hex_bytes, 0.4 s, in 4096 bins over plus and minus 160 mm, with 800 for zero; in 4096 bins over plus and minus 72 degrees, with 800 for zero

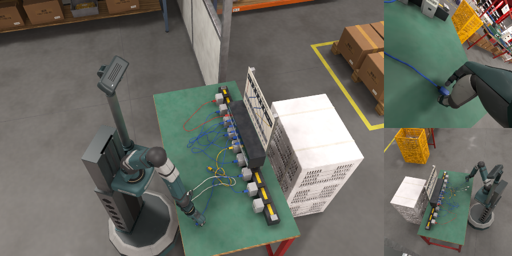R -4 1851 710, -11 99 7, 84 12 -53, 17, tips 15 24 124, 16 69 125, 7 43 74. Base. Camera 1874, -2 80 60, 100 2 0

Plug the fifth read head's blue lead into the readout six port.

8027B85EF800800800D28800800800800800800800800800800800800
